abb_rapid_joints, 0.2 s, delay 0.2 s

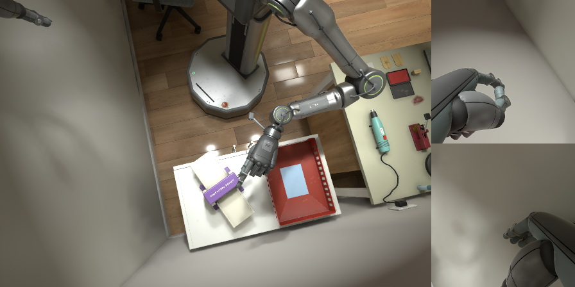R joints 120 4 37 13 -115 29, 706 69 891, 0 0 -100, 100 0 0, 114, tips 18 -13 147, 25 124 148, 5 125 149, -15 125 145, -33 123 122. L joints -23 58 129 -32 -47 90, 501 579 344, 72 24 -66, -59 -29 -75, 0, tips 39 -92 113, 34 -131 145, 6 -48 76, -11 -45 70, -26 -45 65. Torso joints 892. Camera 615 543 1415, -10 -12 -99, -73 69 -1
T_ROB_R: MoveAbsJ [119.7,4.3,37.1,12.7,-115.0,29.0], vmax, fine, tool0;
T_ROB_R: g_MoveTo 114.2;
T_ROB_R: Set_thumb [17.7,-12.7,147.0];
T_ROB_R: Set_index [25.1,124.1,148.4];
T_ROB_R: Set_middle [4.7,124.6,149.1];
T_ROB_R: Set_ring [-14.9,125.1,144.7];
T_ROB_R: Set_little [-33.4,123.0,122.4];
T_ROB_L: MoveAbsJ [-23.5,58.5,129.2,-31.7,-47.4,90.0], vmax, fine, tool0;
T_ROB_L: g_MoveTo 0.0;
T_ROB_L: Set_thumb [38.7,-92.5,112.7];
T_ROB_L: Set_index [34.4,-130.7,144.5];
T_ROB_L: Set_middle [6.3,-47.8,75.9];
T_ROB_L: Set_ring [-11.5,-44.7,69.6];
T_ROB_L: Set_little [-25.6,-44.6,64.9];
Set_torso [892.4];

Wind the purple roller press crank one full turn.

T_ROB_R: MoveAbsJ [119.7,4.3,37.0,12.6,-114.9,28.9], vmax, fine, tool0;
T_ROB_L: MoveAbsJ [-26.0,50.6,128.5,-18.2,-67.1,101.0], vmax, fine, tool0;
T_ROB_L: Set_thumb [38.6,-92.4,112.6];
T_ROB_L: Set_index [34.7,-131.2,144.0];
T_ROB_L: Set_middle [6.3,-48.0,76.6];
T_ROB_L: Set_ring [-11.6,-44.8,69.4];
T_ROB_L: Set_little [-25.4,-44.6,64.8];
